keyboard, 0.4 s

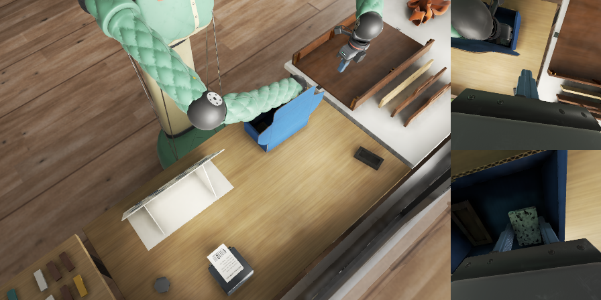R 221 1290 907, -1 100 0, 80 1 60, 49. L 392 1020 937, -20 98 3, 79 14 60, 0. Base. Camera 1333, -5 87 50, 100 5 0

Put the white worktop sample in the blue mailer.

R> f23 z15
